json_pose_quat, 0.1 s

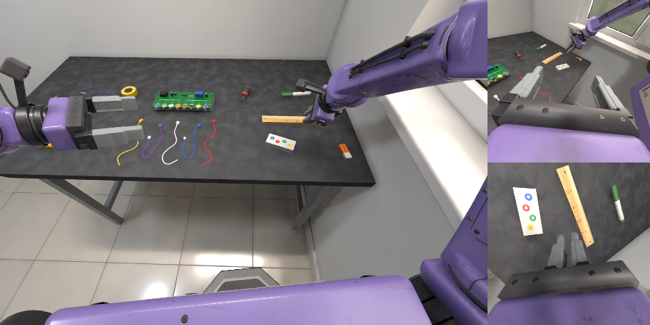R 587 -258 108, 49 7 -87, 83 -33 45, 14. L 433 187 281, 33 -91 -24, -93 -36 7, 94. Camera 122 -5 546, 57 -5 -82, -9 -100 0
{"right": {"position": [0.587, -0.258, 0.108], "rotation": [0.119, 0.782, 0.568, 0.228], "gripper": 0.014}, "left": {"position": [0.433, 0.187, 0.281], "rotation": [0.371, 0.662, -0.428, 0.491], "gripper": 0.094}}

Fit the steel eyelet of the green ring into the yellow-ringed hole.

{"right": {"position": [0.587, -0.258, 0.099], "rotation": [0.131, 0.783, 0.569, 0.215]}}
